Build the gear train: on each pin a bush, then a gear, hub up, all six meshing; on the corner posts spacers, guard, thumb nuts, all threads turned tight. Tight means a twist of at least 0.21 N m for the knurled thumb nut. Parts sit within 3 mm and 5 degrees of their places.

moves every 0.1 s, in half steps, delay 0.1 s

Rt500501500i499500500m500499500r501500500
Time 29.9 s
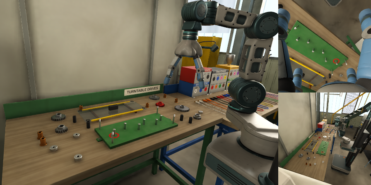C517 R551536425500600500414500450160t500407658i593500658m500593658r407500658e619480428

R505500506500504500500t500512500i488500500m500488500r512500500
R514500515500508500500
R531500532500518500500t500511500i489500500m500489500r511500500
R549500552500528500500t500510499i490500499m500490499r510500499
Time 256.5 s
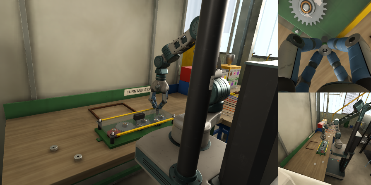C517 R535592489500600500450500587022t500480657i521500657m500520658r481500657e569484442

R498500499500508500500t500517491i474500486m500473484r523500487
R498500499500546500500t500522487i468500480m500467478r529500481
R498500499500586500500i467500479m500466477r530500480e503504500
R500500500500610500500t500522487
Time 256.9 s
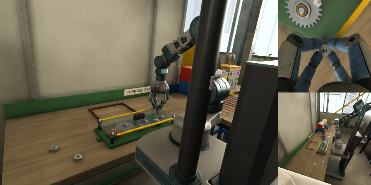C517 R535592489500600500469500595021t500480657i521500657m500520657r481500656e569484442

R500500500500616500500r532500480
R500500503500618500500r532500479
R499500502500610500500t500521488r530500480
R499500502500572500500
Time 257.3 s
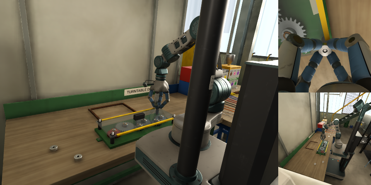C517 R534592489500600500546500589020t500481656i520500657m500520657r480500657e569484442

R503500502500532500500t500519489i467500479r532500479
hold
R502500501
hold
Rt500511495i483500491m500481490r517500491
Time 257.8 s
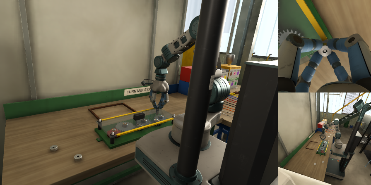C517 R534592489500600500563500577021t500481656i520500657m500521657r480500657e569484442

R502500501500502500500t500501500i501500500m500501500r501500500
R502498501t500498500i502500500m500502500r498500500
Rt500496500i504500500m500504500r496500500
R500492503t500491500i509500500m500509500r490500500
R499480502500502500500t500489500i510500499r490500500
R510462502500496500500t500491501i507500500
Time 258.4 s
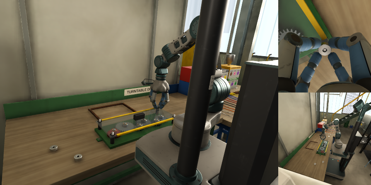C517 R535591489500600500564500577030t500476656i525500657m500525658r476500657e569484442

R531446507500484500500t500497501
R559446517500466500500t500498501i502500501m500503500r497500501
R583464524500448500500
R598484527500440500500r498500500
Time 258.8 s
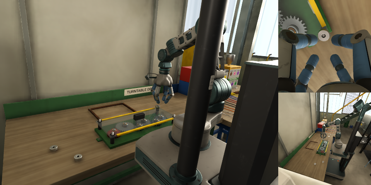C517 R541582491500600500555500584045t500468657i532500657m500532658r469500657e575482437

R604494529501444498500i501500500
R607500529500452497500
R607502529500454497500
R606500530500454500500
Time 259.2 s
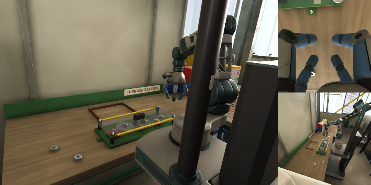C517 R562580497500600500519500598048t500467658i533500658m500533658r467500657e582482435

R606500530500456500500e535512510
R604500529501454498500e537516514
R604502529501450498500
R604510529501444498500
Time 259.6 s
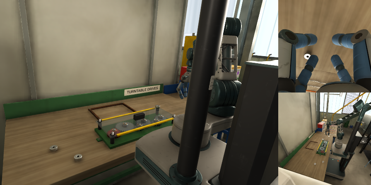C517 R584580503499600500486500599048t500467658i533500658m500533658r467500657e589485438

R601524530501440498500
R586544524501442498500
R565564519501452498500
R538566512501464498500
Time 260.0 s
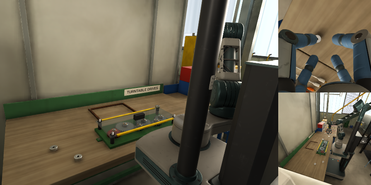C517 R604585509499600500448500585048t500467658i533500658m500533658r467500657e596489444

R515552506501476498500
R503530500501486498500
R498512499
hold
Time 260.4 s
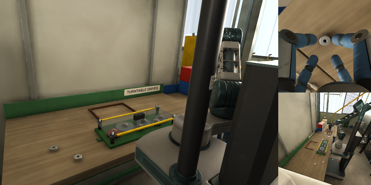C517 R610595510500600500432500574048t500467658i533500658m500533658r467500657e599493449

hold
R500500500
hold
R500506500t500505500i495500500m500494500r504500500
R499516502
